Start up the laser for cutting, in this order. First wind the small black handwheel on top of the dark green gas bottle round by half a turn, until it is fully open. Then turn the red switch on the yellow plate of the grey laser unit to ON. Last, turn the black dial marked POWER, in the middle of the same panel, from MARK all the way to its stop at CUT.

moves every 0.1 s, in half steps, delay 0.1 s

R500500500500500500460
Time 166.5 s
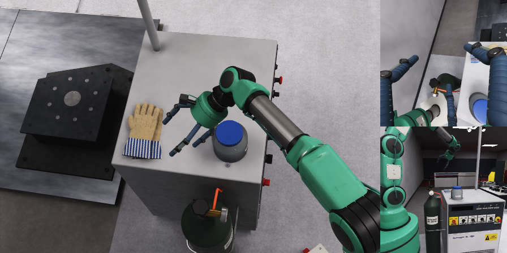C565 R449828384432567471446481582128e562746298

R503506491
R507516475499502498500
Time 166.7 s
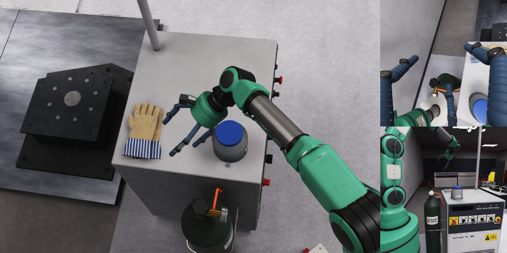C565 R449828383432567471446481582128e562746298

R513530454503508489500
R521548433511516476500
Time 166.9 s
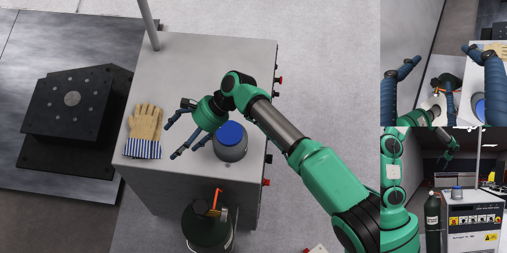C565 R450831380433568472447482583106e562746296

R525560419518520465500
R529566418525524459500
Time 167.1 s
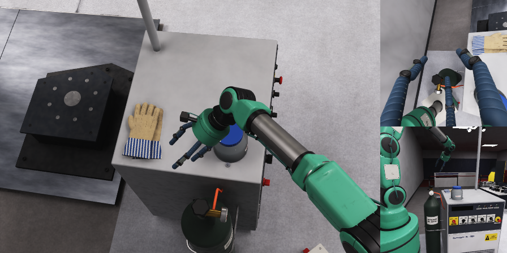C565 R453837372439576480451483585088e566744288

R527572425527524452500
R526572429525520446500
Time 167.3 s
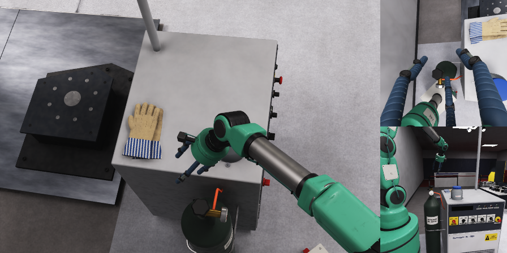C565 R456845363451587493456482588088e570742277

R523578440518514444500
R521586447506506446500
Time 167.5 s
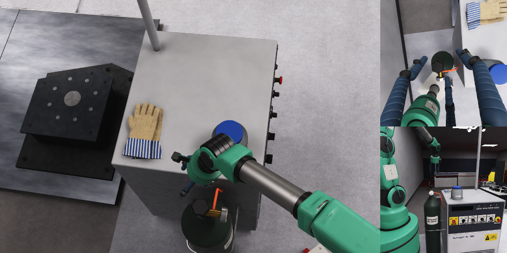C565 R459853355469595504459483590088e572741272

R519592452496504453500
R512596465490502468500
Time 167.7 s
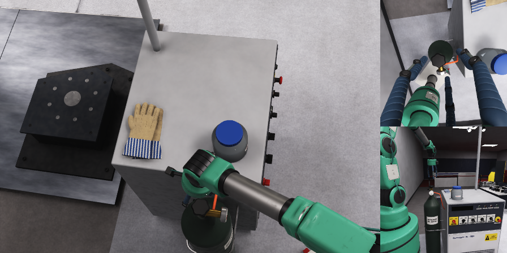C565 R461860351484598506458487590088e567742274

R509590476488502483500
R506580486493502492500
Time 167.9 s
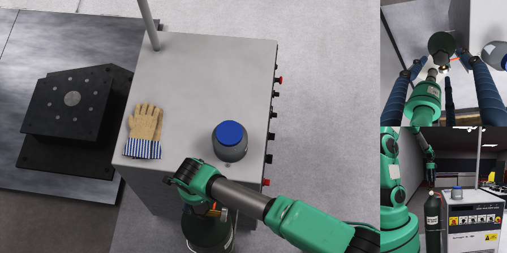C565 R462873346498600502458497591088e560743278

R504566492
R503556495
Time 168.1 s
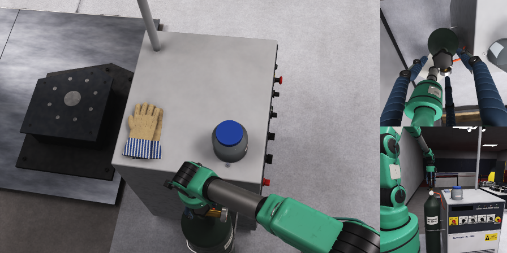C565 R463882345500600500459500591088e555745281

R502540499
R500526500
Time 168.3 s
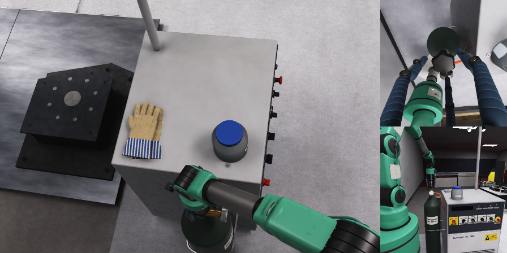C565 R463887345500600500459500591088e553746282

R500514500
hold
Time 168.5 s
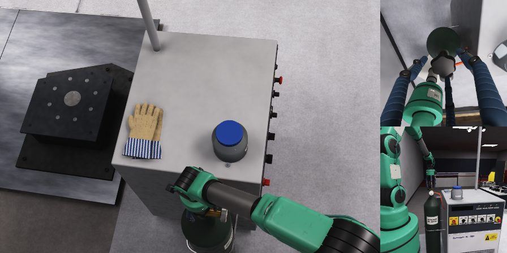C565 R463890345500600500459500591088e552747283

hold
hold
hold
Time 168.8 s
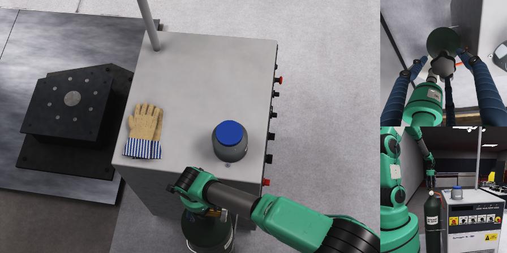C565 R463890345500600500459500591088e551747284

R500498500500500500460
R500500500500500500460
R500500500500500500460
hold
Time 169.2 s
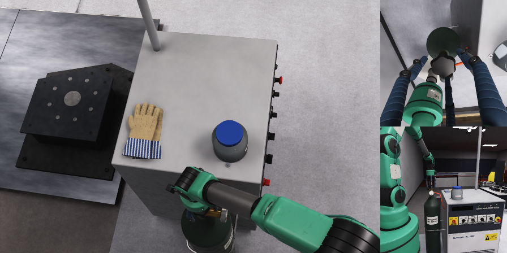C565 R463890345500600500459500591088e551747284

R500498500500500500468
hold
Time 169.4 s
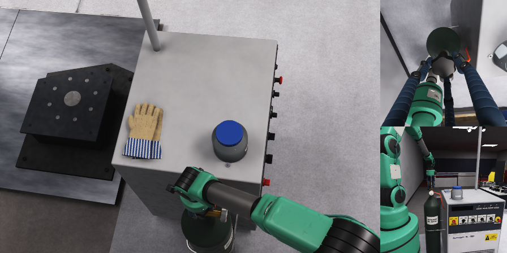C565 R463890344500600500459500591055e551747284

R500498500500498500500
R500498500500478500500
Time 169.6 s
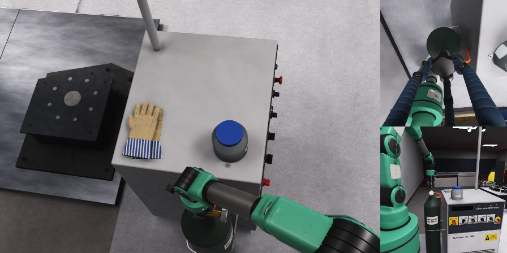C565 R463890344500600500459500591055e551747284

R500498500500452500500
R500498500500428500500
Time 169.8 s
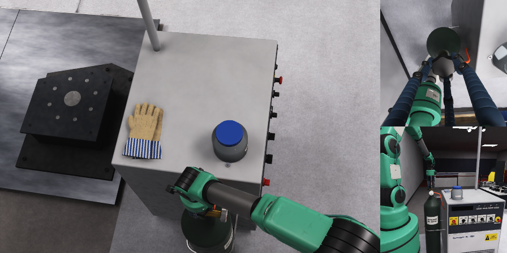C565 R463890344500600500453500588055e551747284

R500498500500410500500
R500498500500402500500
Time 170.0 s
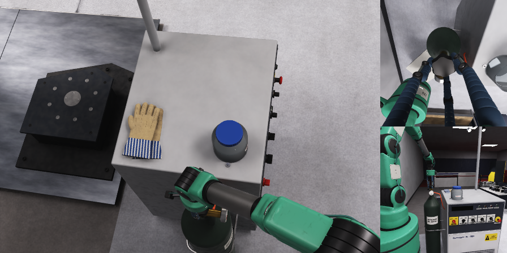C565 R463890344500600500432500573055e551747284

R500498500500402500500
R500498500500402500500
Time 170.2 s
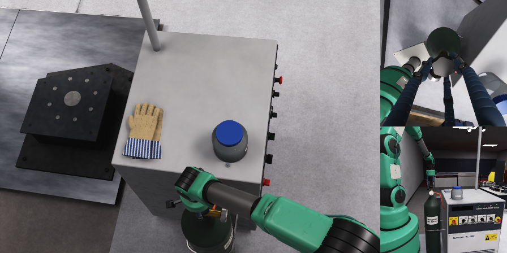C565 R463890344500600500410500543055e551747284

R500498500500400500500
R500498500500400500500
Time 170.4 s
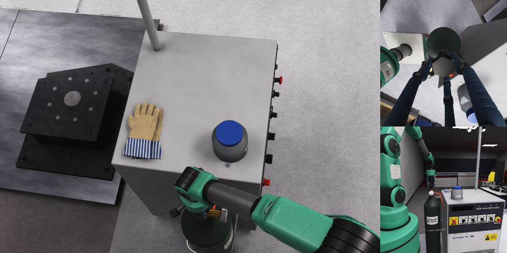C565 R463890344500600500400500508055e552747283

R500498500500402500500
R500498500500402500500
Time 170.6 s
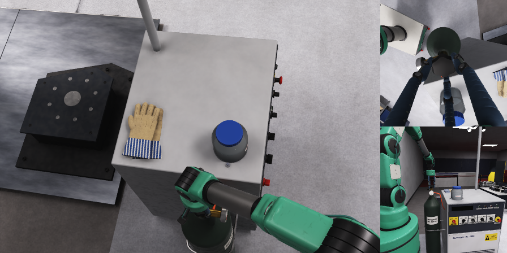C565 R463890344500600500405500470055e552747283

R500498500500402500500
R500498500500400500500
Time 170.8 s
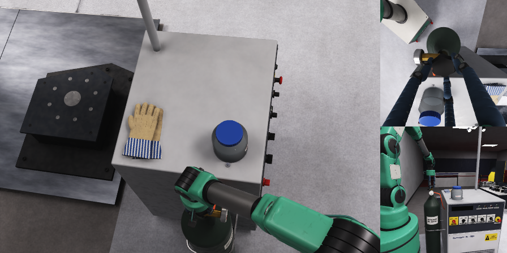C565 R463890344500600500422500437055e552747283

R500498500500402500500
R500498500500402500500
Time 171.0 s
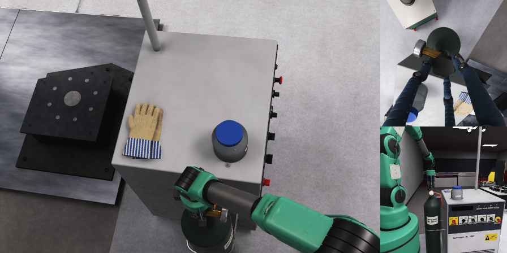C565 R463890344500600500450500413055e552747284

R500498500500402500500
R500498500500414500500
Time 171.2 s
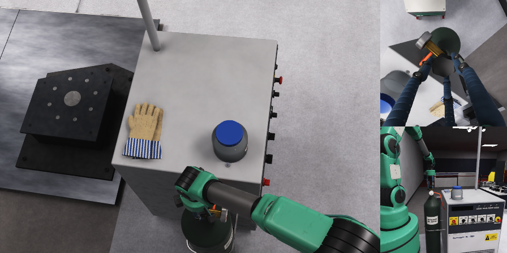C565 R463890345500600500485500401055e552747284

R500498500500432500500
R500498500500450500500
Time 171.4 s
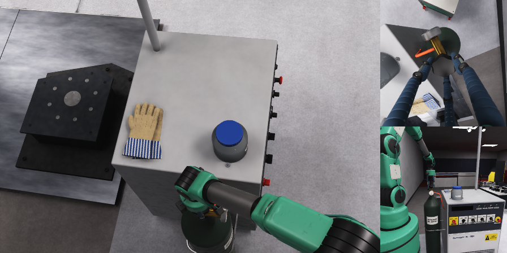C565 R463890345500600500518500402055e551747284

R500498500500468500500
R500498500500482500500
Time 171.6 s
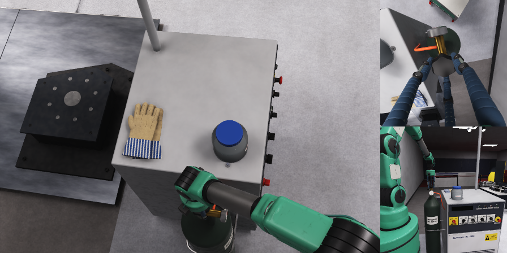C565 R463890345500600500537500407055e551747284

R500498500500490500533
hold
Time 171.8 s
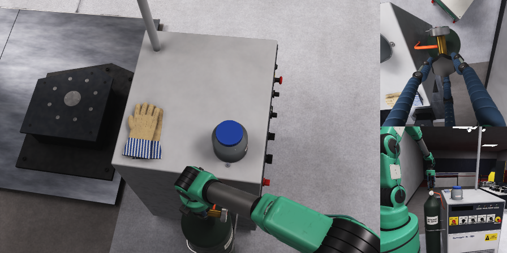C565 R463890345500600500542500409055e551747284

hold
hold
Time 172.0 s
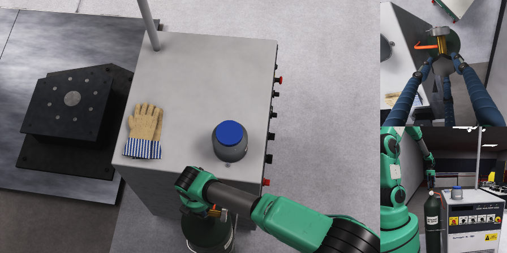C565 R463890345500600500542500409055e551747284

hold
hold
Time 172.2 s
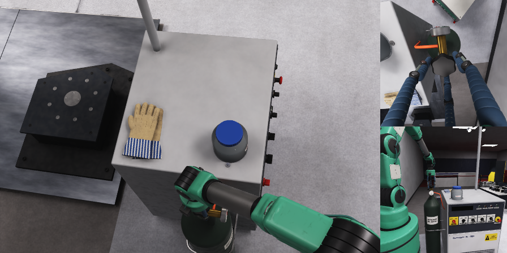C565 R463890345500600500544500410076e551747284

hold
hold
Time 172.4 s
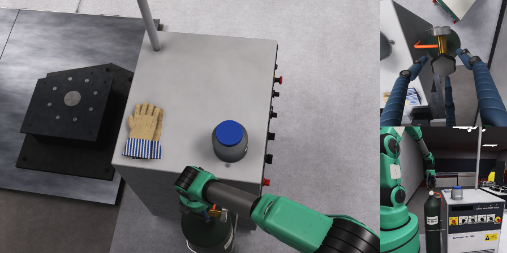C565 R463890345500600500545500411088e551747284

R502472499
R509444501
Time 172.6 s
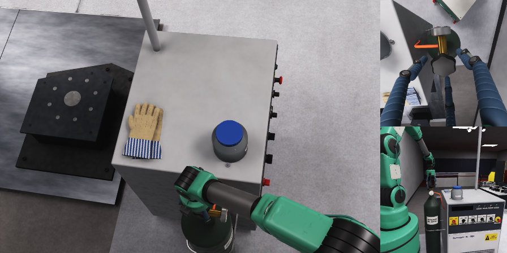C565 R463890345500600500545500411088e551747284

R539426505501506504500
R570430510500514508500
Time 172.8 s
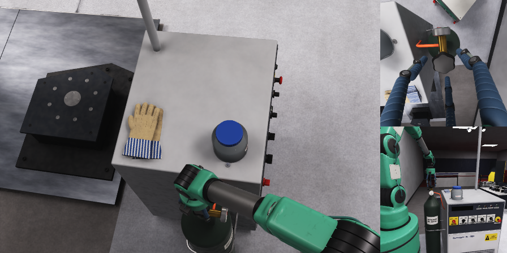C565 R463884345500600500545500411088e554746282

R597462514501524516500
R607500521501532525460
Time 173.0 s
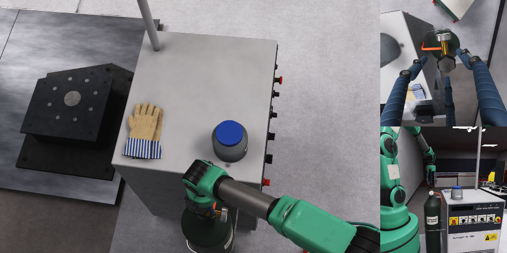C565 R471876346496600500541502409088e564743277

R608524523501536529460
R602534525499540530460
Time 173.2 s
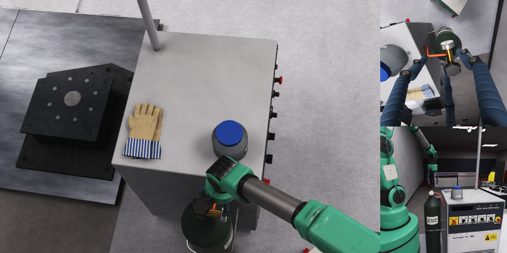C565 R483876348487599501529505404088e575742270

R589540524497540530500
R581544525494536529500
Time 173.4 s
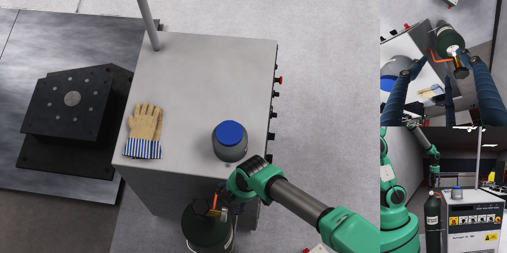C565 R494879350475597503514507401088e582742263

R577546524494532527472
R571550526494532527500
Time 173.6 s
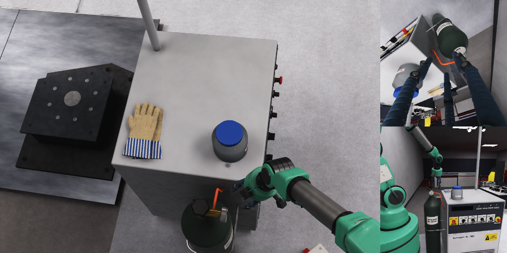C565 R503884353463593505499505400050e584743259

R567552525491532526500
R567554525489530526500e485514534
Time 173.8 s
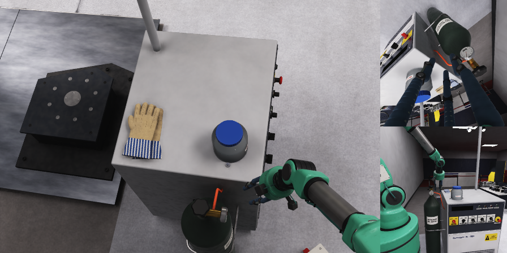C565 R511889356454588507486501401046e584745258

R563556527487528527500
R561558527486528529500
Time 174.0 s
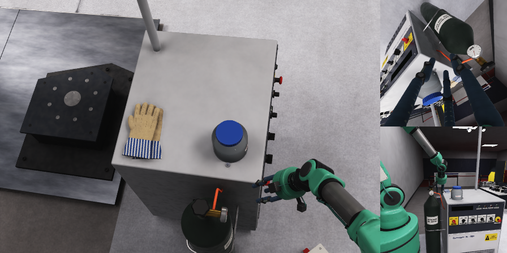C565 R518895359445583509475494403046e582747262

R558562526484528530500
R560568530480526531500
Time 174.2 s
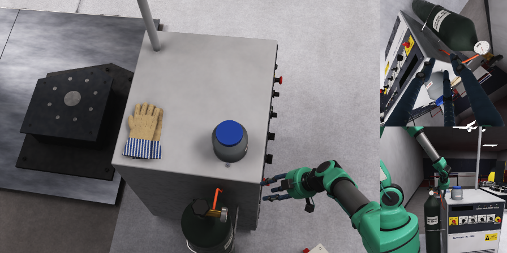C565 R525901362437577510467485407046e581749269

R558570530479526532500
R553572529479524532500
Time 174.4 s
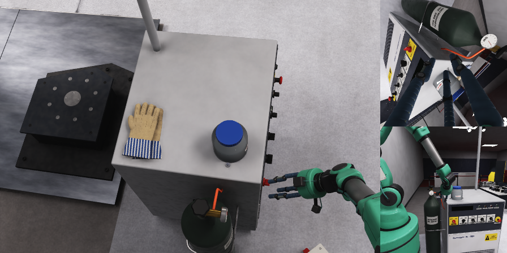C565 R532909365429569511460474412046e583754282

R551572528479522532500
R545572530478520530500
